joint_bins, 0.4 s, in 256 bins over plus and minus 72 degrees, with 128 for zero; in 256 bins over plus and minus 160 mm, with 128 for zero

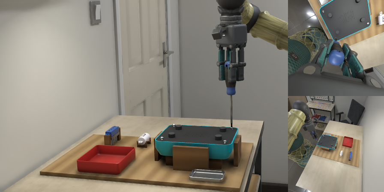R joints 113 36 100 124 -61 -98 -134, 496 -28 1107, 0 1 -100, 70 -71 -1, 31. Torso joints 525. Base. Camera 394 1362 1339, 25 -95 -20, -97 -25 -4

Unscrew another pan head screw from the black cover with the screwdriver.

129 128 128 127 129 128 128 51 128 128 128 128
